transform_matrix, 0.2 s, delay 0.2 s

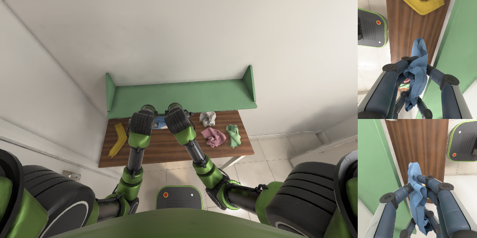R 472 29 1214, 25 9 -97, -97 -4 -25, 0, tips 0 -7 146, 12 7 147, -12 5 147. L 463 131 1215, 26 -5 -97, 96 14 25, 1, tips 0 13 145, 12 -5 147, -12 -6 148. Base. Camera 101 0 1830, 52 0 -85, 0 -100 0
right matrix: 0.058 -0.968 0.246 0.472 -0.995 -0.037 0.090 0.029 -0.078 -0.250 -0.965 1.214; gripper: 0.000; thumb: 0.000 -0.007 0.146; index: 0.012 0.007 0.147; middle: -0.012 0.005 0.147
left matrix: -0.123 0.959 0.257 0.463 0.989 0.139 -0.047 0.131 -0.081 0.248 -0.965 1.215; gripper: 0.001; thumb: 0.000 0.013 0.145; index: 0.012 -0.005 0.147; middle: -0.012 -0.006 0.148
base: 0.000 0.000 0.000

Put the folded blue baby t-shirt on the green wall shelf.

right matrix: 0.057 -0.971 0.234 0.478 -0.995 -0.037 0.090 0.074 -0.078 -0.238 -0.968 1.241; thumb: 0.000 0.018 0.131; index: 0.012 -0.013 0.137; middle: -0.012 -0.014 0.137
left matrix: -0.156 0.958 0.240 0.469 0.984 0.172 -0.047 0.176 -0.086 0.229 -0.970 1.241; gripper: 0.000; thumb: 0.000 -0.012 0.132; index: 0.012 0.015 0.137; middle: -0.012 0.014 0.137
